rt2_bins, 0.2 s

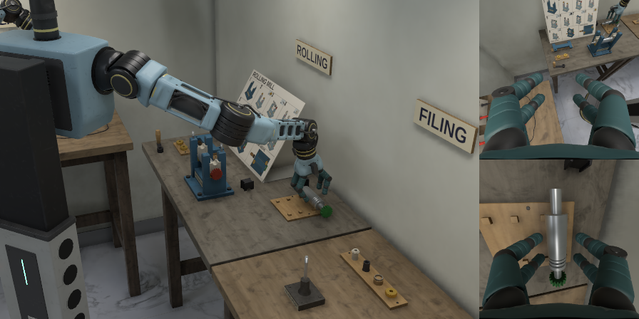R 435 -609 848, 15 -15 -98, 70 -69 21, 47, tips 19 -31 131, 19 32 131, -19 31 131, -19 -31 131. L 461 310 1190, 38 -66 -64, -87 -50 0, 47, tips 19 32 131, 19 -31 131, -19 -31 131, -19 31 131. Base. Camera -1017 -1025 1681, 82 37 -44, 41 -91 0

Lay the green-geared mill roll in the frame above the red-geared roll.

0 128 128 121 128 128 128 149 128 128 128 128 128 128 128 128 128 128 128 128 128 128 128 128 128 128 148 128 128 128 128 128 128 128 128 128 128 128 128 128 128 128
